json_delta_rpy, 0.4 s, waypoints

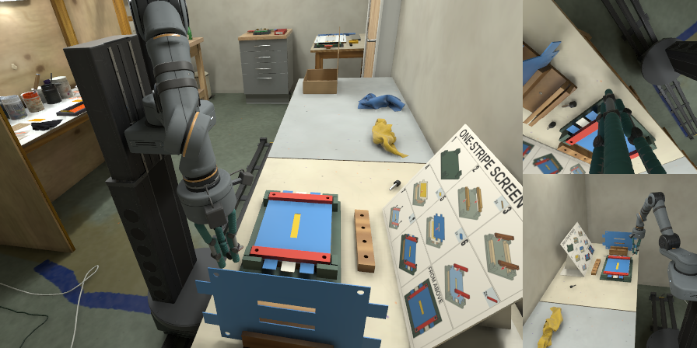R 371 -413 77, 8 5 -100, -100 -5 -8, 20. Base. Camera 583 -860 572, -22 83 -52, 97 22 -7

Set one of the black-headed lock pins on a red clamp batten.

{"arm": {"position": {"x": 6.2, "y": 10.3, "z": 7.1}, "rotation": {"roll": 11.1, "pitch": 1.6, "yaw": -33.0}, "grip": 0.08}}
